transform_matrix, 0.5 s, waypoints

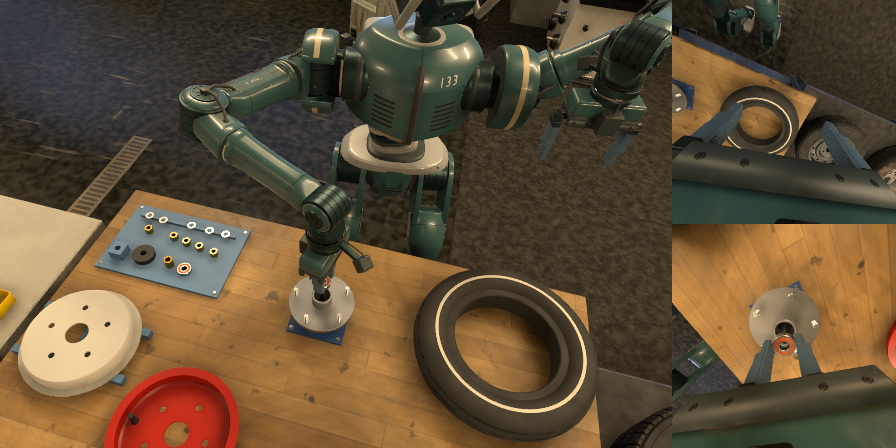R 480 -155 138, -1 0 -100, 93 -38 -1, 30. L 309 280 362, 0 0 -100, 0 100 0, 110. Base. Camera 981 -126 894, -65 -2 -76, -8 100 5
right matrix: 0.379 0.925 -0.008 0.480 0.925 -0.379 0.004 -0.155 0.001 -0.009 -1.000 0.138; gripper: 0.030
left matrix: -1.000 0.000 0.000 0.309 0.000 1.000 0.000 0.280 0.000 0.000 -1.000 0.362; gripper: 0.110
base: 0.000 0.000 0.000

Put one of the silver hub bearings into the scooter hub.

right matrix: 0.379 0.925 -0.007 0.480 0.926 -0.379 0.004 -0.155 0.001 -0.008 -1.000 0.124; gripper: 0.000
